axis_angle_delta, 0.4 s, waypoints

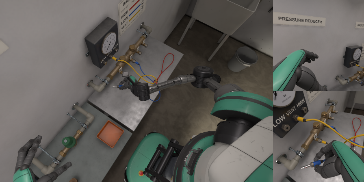R 500 -168 226, 56 35 -75, 21 -94 -28, 0, tips 10 37 124, 22 57 126, 7 45 63, -10 43 56, -22 42 51. L 458 223 488, 21 -73 -65, -91 9 -40, 96, tips 15 12 123, 21 -106 124, 4 -106 125, -13 -107 122, -28 -104 102. Base. Camera 273 119 990, 17 -37 -91, -83 -55 7

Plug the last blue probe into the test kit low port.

right position: 2.6 -2.7 4.9; rotation: 0.26 0.43 -0.87 15.9; gripper: 0.0; thumb: 0.8 1.9 -0.7; index: -0.2 -1.9 -0.9; middle: 0.0 0.0 0.0; ring: 0.0 0.0 0.0; little: 0.0 0.0 0.0
left position: 0.0 0.0 0.0
base: 0.0 0.0 0.0
